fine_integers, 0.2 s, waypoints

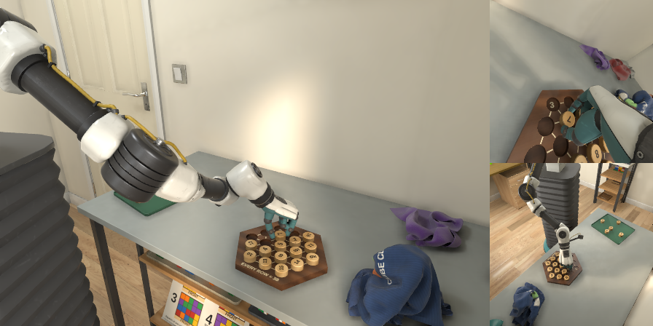R 268 -666 815, 0 0 -100, 44 -90 0, 18, tips 15 23 124, 15 67 126, 6 45 62, -10 43 56, -22 42 50. Base. Camera -492 -715 1359, 90 18 -40, 19 -98 -1
26795,-66605,81463,-30608,-7034,-21,1763,1545,2312,12425,1503,6673,12556,616,4477,6232,-995,4333,5559,-2186,4210,5047,0,0,0

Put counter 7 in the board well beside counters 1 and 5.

26750,-66629,82073,-30621,-7010,-14,2326,1545,1812,12425,1503,7173,12556,614,4431,6306,-1007,4359,5541,-2150,4210,5046,5,1,2
